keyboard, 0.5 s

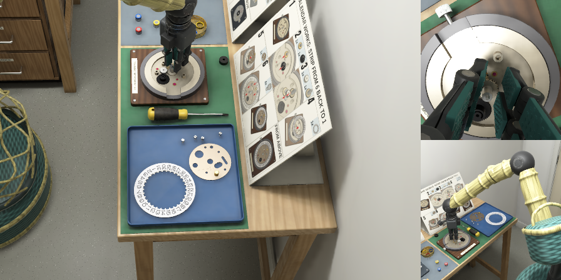R -1 1331 1077, -1 100 0, 77 1 -64, 20. Camera 1396, 6 85 53, 100 -7 0

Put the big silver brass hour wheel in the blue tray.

> f6
